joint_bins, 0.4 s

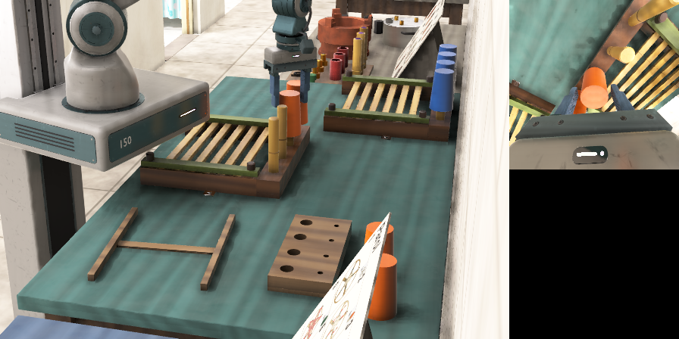R joints -40 36 23 120 -27 30 115, 280 369 930, 0 0 -100, -53 -85 1, 62. Torso joints 601. Base. Camera 1192 -1211 1542, -49 78 -40, 84 54 0

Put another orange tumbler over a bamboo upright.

148 111 146 128 137 147 113 144 127 128 128 128
